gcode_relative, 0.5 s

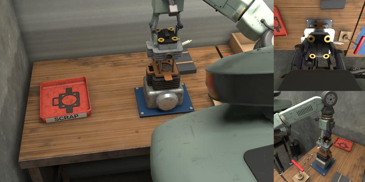R 718 -25 271, 0 0 -100, -13 -99 0, 58. Base. Camera -133 288 846, 73 -19 -66, -26 -97 -2

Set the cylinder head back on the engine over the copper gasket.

G91 G1 X0.4 Y0.1 Z-34.8 A0.0 B0.0 C0.0 S48.5
